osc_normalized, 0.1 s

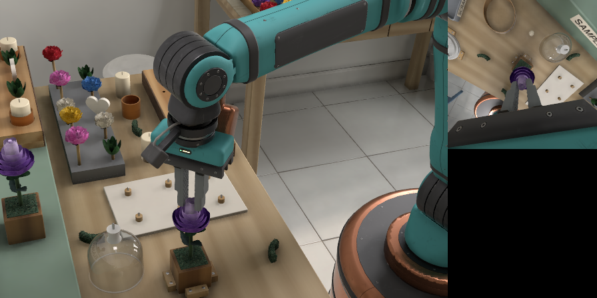R 709 367 175, -1 0 -100, 89 -45 0, 17. Camera 765 1137 835, -11 -80 -59, -99 10 5

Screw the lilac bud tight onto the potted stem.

[0.000, 0.000, 0.000, 0.000, 0.000, 0.000, 0.35]
